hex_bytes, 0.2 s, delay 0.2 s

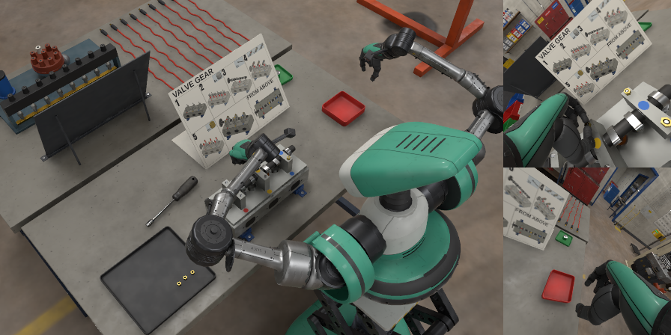R 363 1153 1265, 1 100 0, -43 1 90, 22, tips 15 21 124, 16 72 125, 6 44 74, -10 40 66, -21 39 60. L -30 1250 961, 1 100 0, 60 -1 -80, 0, tips 17 -35 105, 19 -56 107, 7 -45 63, -10 -43 56, -22 -42 51. Base. Camera 1404, -1 80 61, 100 2 0

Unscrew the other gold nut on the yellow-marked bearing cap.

800800800800800800C478008008008008008008008008008008008008008008007FB81780080B7EB2C0FFF800800800800800800800800800800800800800800800800800800
